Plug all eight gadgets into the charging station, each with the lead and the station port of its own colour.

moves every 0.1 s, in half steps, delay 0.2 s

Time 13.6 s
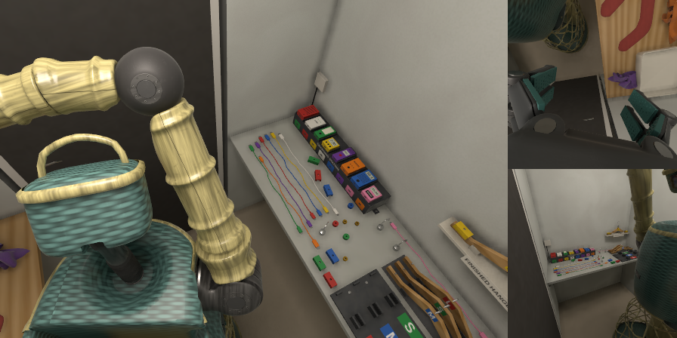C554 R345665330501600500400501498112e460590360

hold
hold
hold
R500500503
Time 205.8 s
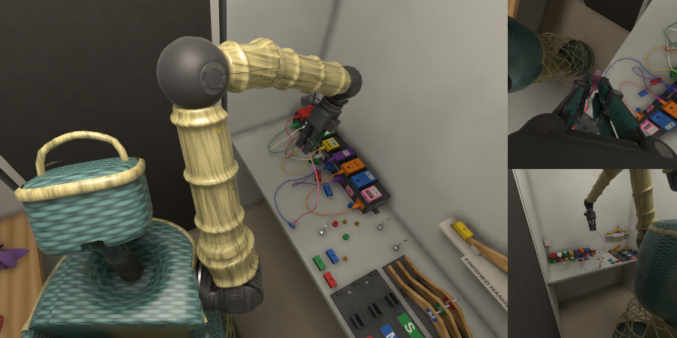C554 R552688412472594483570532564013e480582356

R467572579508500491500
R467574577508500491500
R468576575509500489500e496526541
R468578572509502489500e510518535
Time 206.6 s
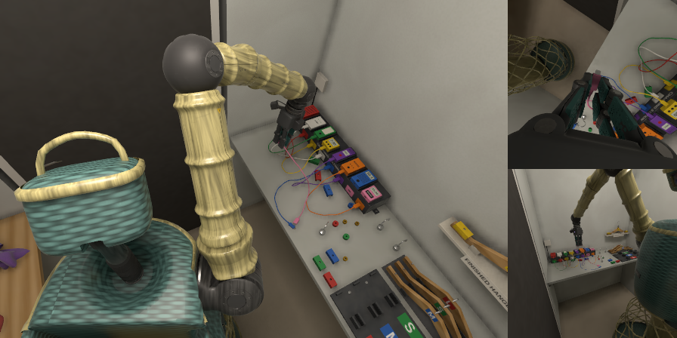C554 R538721445486599492573516566013e476595378

R470580569510500488500e509532545
R467582569509500489500e510536547
R466582571508502488500e497546553
R467582569508500488500e482558555
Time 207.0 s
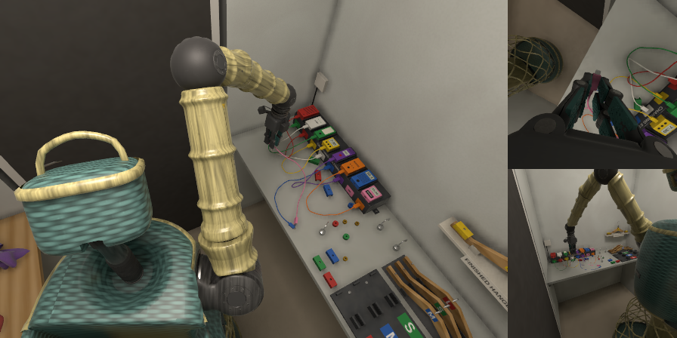C554 R532740459494600497574506567013e477602389

R467582569508498491500e476566556
R467582569504498495500e486570559
R467582567500496500500e499570560
R467584567500494503500e505572559
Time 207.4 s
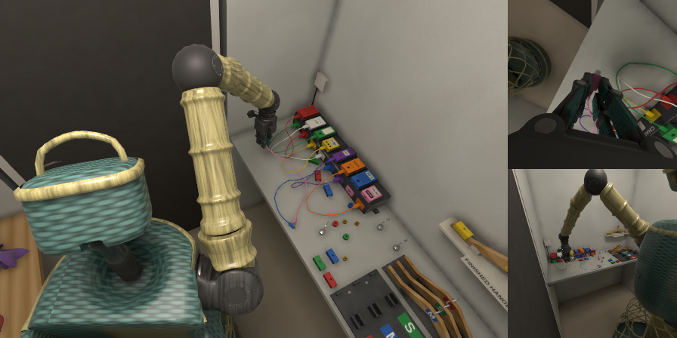C554 R525758474501600501574499567013e474615401

R468586565502494501500e504574554
R468584559502494501500e504576551
R473580548e505570544
R484566531502498501500
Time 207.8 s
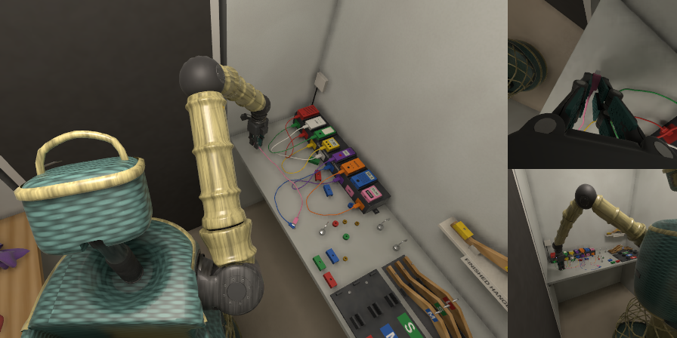C554 R518776487500600500571500570013e474631414

R494550513
R497528503
R500512500
hold
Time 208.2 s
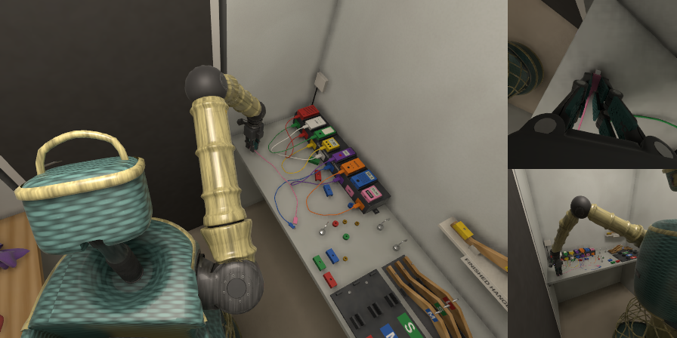C554 R515790493500600500570500571013e475643421

R500502500
hold
hold
R497502500500498500516
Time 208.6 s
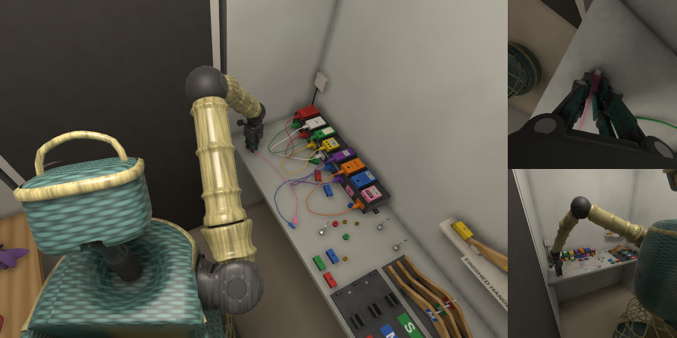C554 R515790493500600500570500571013e476644422

R496496499
R497476497
R498452499500500500517
R494442498500492500500
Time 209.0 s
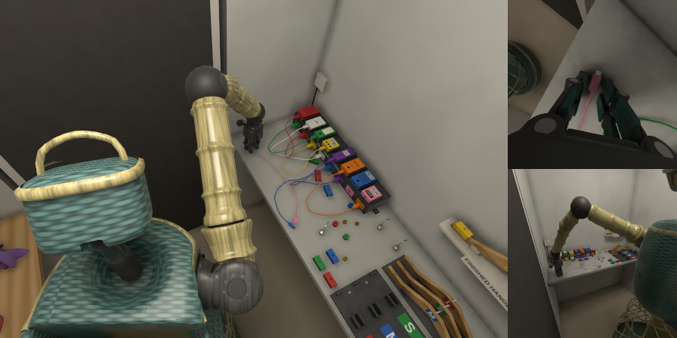C554 R515790493500600500570500572029e475643421

R490444494500484500500
R494454495498484499500
R502462501498480499500
R503480503500452500500
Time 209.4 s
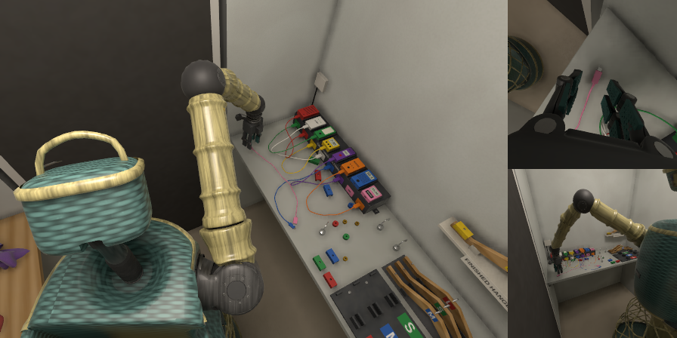C554 R513778492500600500564500577046e474636417

R502494501500420500500
R503500500500404500500
R500498500500400500500
R500498500500400500500
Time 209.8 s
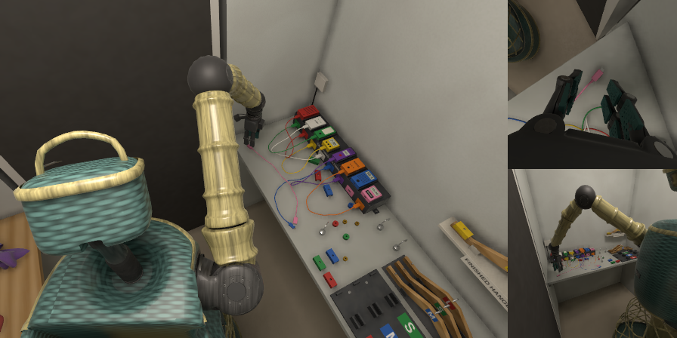C554 R514775492500600500526500596045e479631415

R500500500499402502500
R500500500500402503500
R500498500502402501500
R500498500500402500500
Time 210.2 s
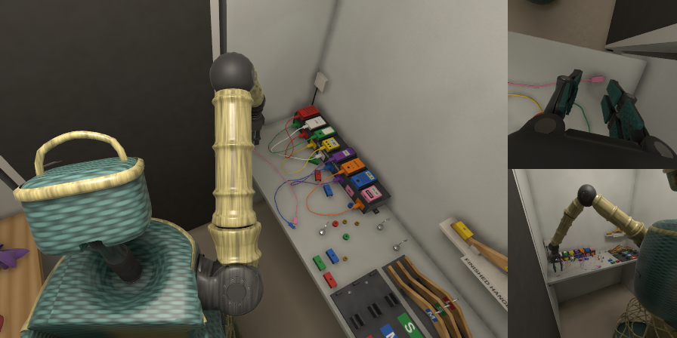C554 R514775492500600500454500589045e494627414

R498498499500402500500
R500500500500402500500
R501500498500402500500
R501500498500402500500
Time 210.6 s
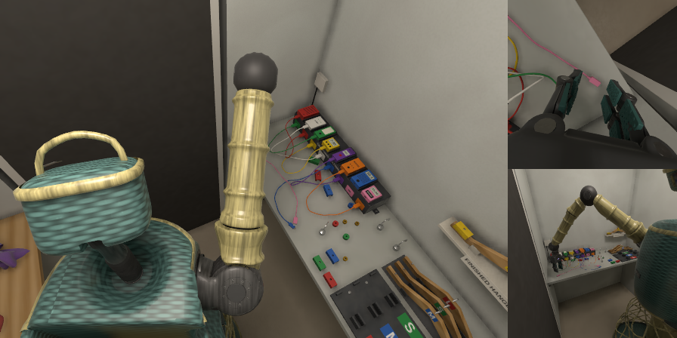C554 R514774492500600500406500535046e508626414

R500498500502402501500
R500500500502402501500
R502502501500408500500
R507516504500436500500
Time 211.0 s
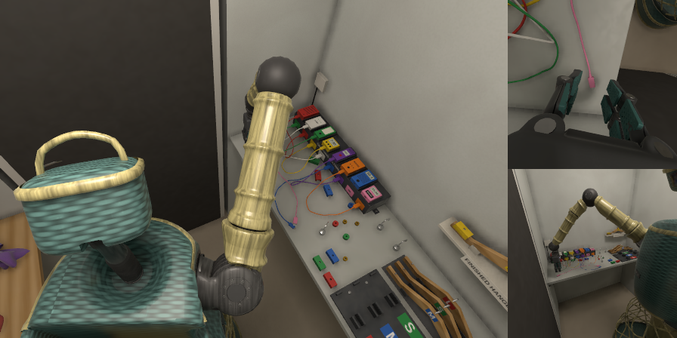C554 R514774492500600500407500462046e523627412

R510528506500468500500
R507532504500488500500
R503524500
R500510500
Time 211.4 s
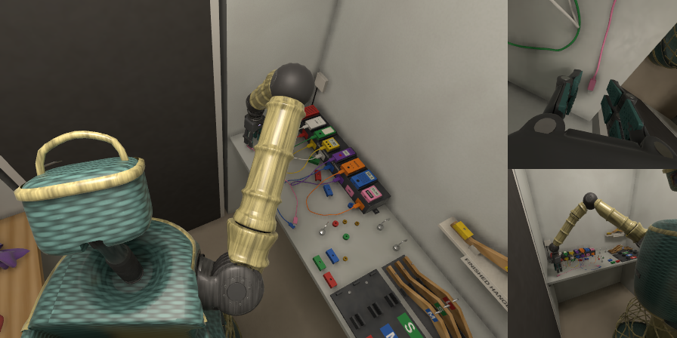C554 R515778493500600500430500429045e532631413

hold
hold
hold
hold
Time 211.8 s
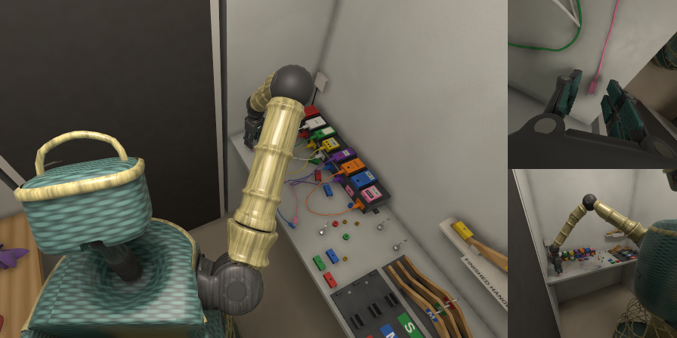C554 R516781493500600500430500428045e533633415

hold
R501500498
hold
R501500498
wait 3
R495516496500502500474
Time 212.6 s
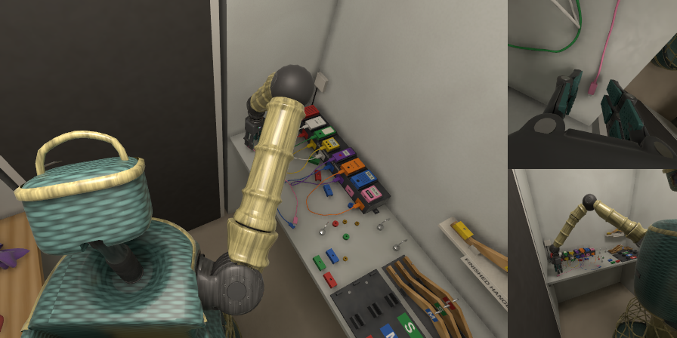C554 R516781493500600500430500429046e533633414

R492530494500504500500
R494538495
R497536497
R498530499
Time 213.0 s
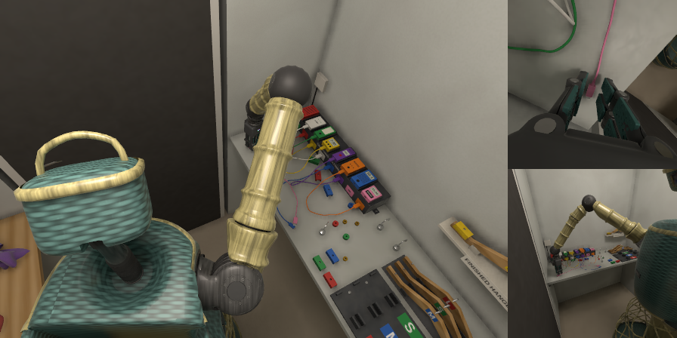C554 R515785492500600500429500430020e532635416

R498522499
R500510500
hold
hold
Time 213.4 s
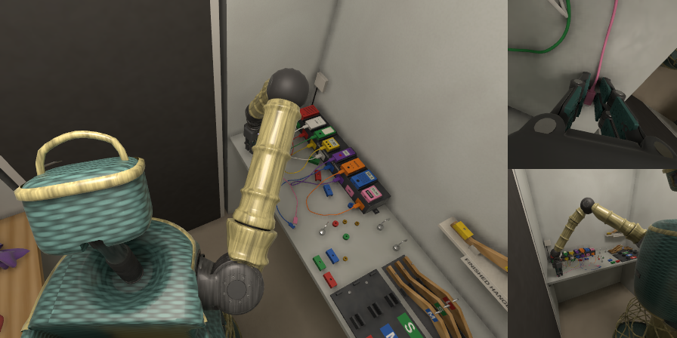C554 R515791492500600500429500430019e531639418

R500502500500500500481
hold
hold
hold
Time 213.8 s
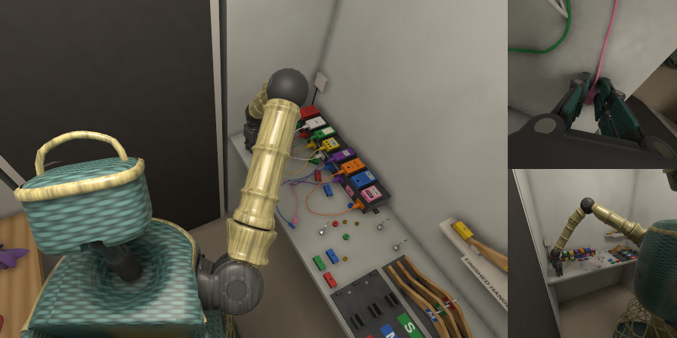C554 R515791492500600500429500430015e531639418

R497482500
R497446500500502500500
R500412497500508500500
R501396493500518500500
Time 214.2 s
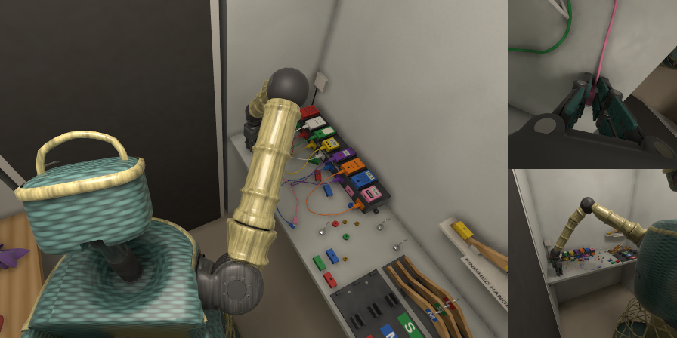C554 R515788492500600500429500430013e531638418

R504392485500524500500
R511398475498528499500
R516404459497532500500e501426438
R521410444499534502500e506426431
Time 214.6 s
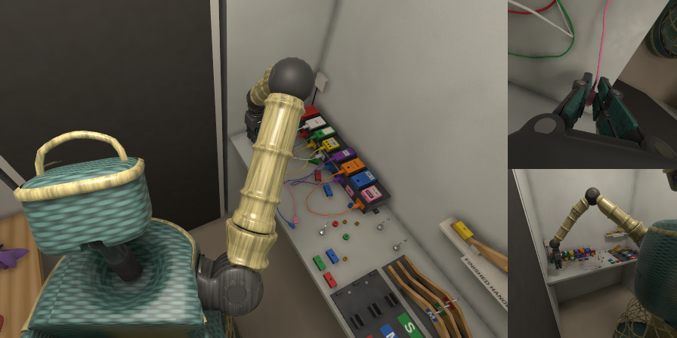C554 R516767490500600501420500441013e530624409

R531424429498534499500e504428427
R538438422498532499500e504434427
R544450417498532499500
R552460413497532500500
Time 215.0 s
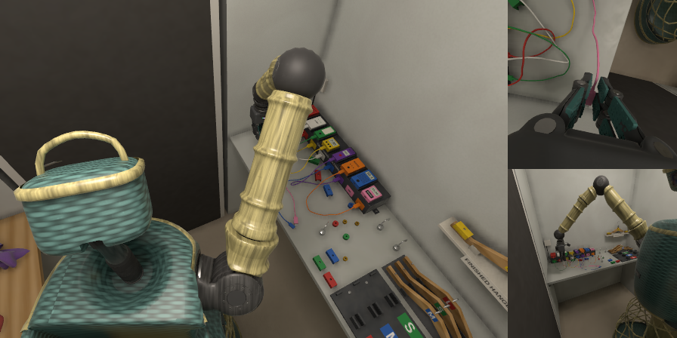C554 R521749477500600501407500462013e531608394

R557470412497534500500
R558476410498534499500
R558480410498532499500
R559484411498532499500
